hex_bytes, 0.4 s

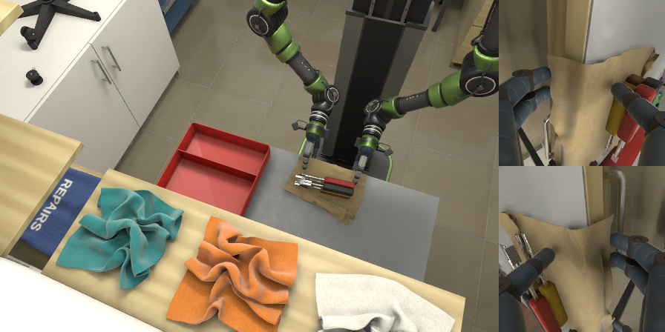R 120 1187 661, -21 79 -58, 32 62 72, 59, tips 0 -39 145, 12 37 146, -12 37 147. L 284 1192 596, -29 71 -64, -25 -70 -67, 64, tips 0 41 145, 12 -40 147, -12 -40 146. Base. Camera 1183, -7 88 48, 100 8 0

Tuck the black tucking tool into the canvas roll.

80080080080080080087D8008008008008008008008008007FF80680B8008008007D7800800800800800800800800800800800800
